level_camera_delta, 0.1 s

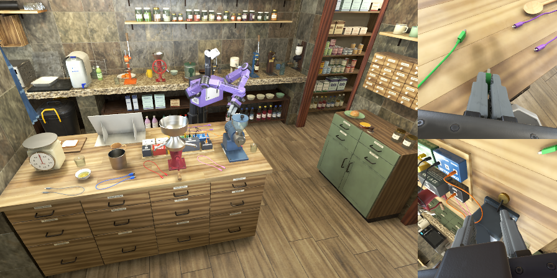R 216 921 1930, -42 73 -53, 65 65 38, 38. L 214 1042 2125, -36 67 -66, -88 0 48, 8. Base. Camera 1128, 1 53 85, 100 -1 0

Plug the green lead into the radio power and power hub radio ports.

R503498509486525488500 L500500500500500500492 B500500500
